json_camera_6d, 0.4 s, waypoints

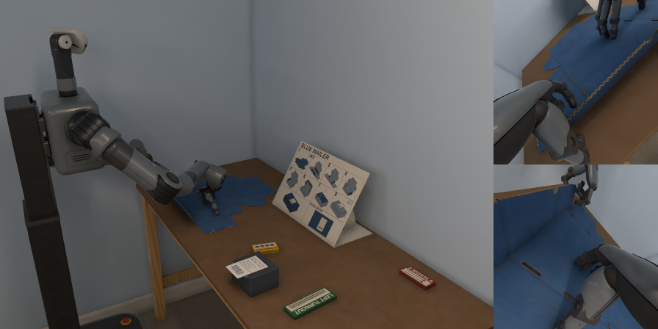R -151 181 2060, 15 88 46, -43 -36 83, 96, tips 17 -13 121, 29 103 124, 6 107 125, -18 107 121. L -396 107 2220, -3 93 37, -94 9 -32, 29, tips 18 -16 108, 27 -77 109, 6 -44 75, -13 -40 67. Base. Camera 1759, -2 -93 -38
{"right": {"position": [-0.151, 0.181, 2.060], "rotation": [-0.891, 0.321, -0.321, -0.428, -0.359, 0.830], "gripper": 0.096, "thumb": [0.017, -0.013, 0.121], "index": [0.029, 0.103, 0.124], "middle": [0.006, 0.107, 0.125], "ring": [-0.018, 0.107, 0.121]}, "left": {"position": [-0.396, 0.107, 2.220], "rotation": [0.327, 0.360, -0.874, -0.945, 0.093, -0.315], "gripper": 0.029, "thumb": [0.018, -0.016, 0.108], "index": [0.027, -0.077, 0.109], "middle": [0.006, -0.044, 0.075], "ring": [-0.013, -0.040, 0.067]}, "base": [0.000, 0.000, 0.000]}

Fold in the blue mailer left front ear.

{"right": {"position": [-0.153, 0.202, 2.062], "rotation": [-0.893, 0.310, -0.326, -0.425, -0.342, 0.838], "gripper": 0.086, "thumb": [0.023, -0.009, 0.123], "index": [0.028, 0.091, 0.127], "middle": [0.006, 0.107, 0.125], "ring": [-0.018, 0.107, 0.121]}, "left": {"position": [-0.394, 0.110, 2.223], "rotation": [0.327, 0.360, -0.874, -0.944, 0.090, -0.316], "gripper": 0.028, "thumb": [0.018, -0.015, 0.108], "index": [0.026, -0.077, 0.109], "middle": [0.006, -0.044, 0.075], "ring": [-0.013, -0.039, 0.067]}, "base": [0.000, 0.000, 0.000]}
